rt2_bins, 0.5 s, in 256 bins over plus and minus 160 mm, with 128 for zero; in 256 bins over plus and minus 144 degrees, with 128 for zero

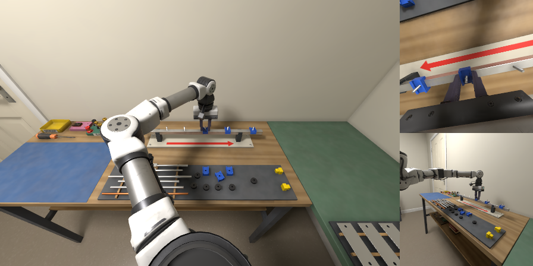R 818 -27 894, 0 -1 -100, 0 100 -1, 26. Base. Head 0 42. Camera 253 0 1368, 74 0 -67, 0 -100 0

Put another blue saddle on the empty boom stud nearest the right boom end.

0 128 128 130 128 128 128 167 128 128 128 128 128
